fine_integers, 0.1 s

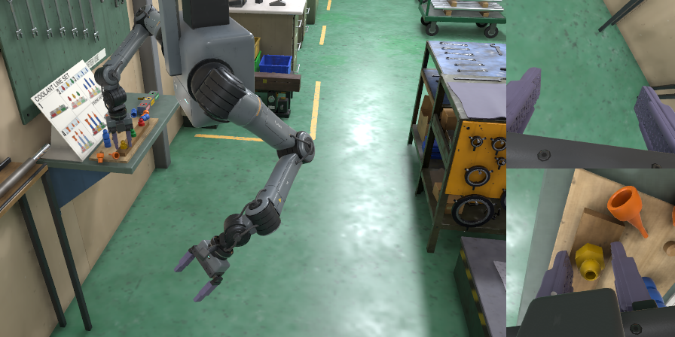R 256 -428 846, 0 0 -100, 100 0 0, 41. L 196 379 818, 66 -7 -74, 26 -91 32, 94. Base. Camera 367 1333 1791, -30 -79 -53, -93 36 -1
25591,-42754,84560,22240,22170,17,4100,19580,37879,81767,27010,5364,10089,9400,0,0,0

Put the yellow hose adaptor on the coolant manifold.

25579,-42764,84567,22242,22164,24,2200,19580,37880,81768,27010,5364,10090,9400,1,1,2
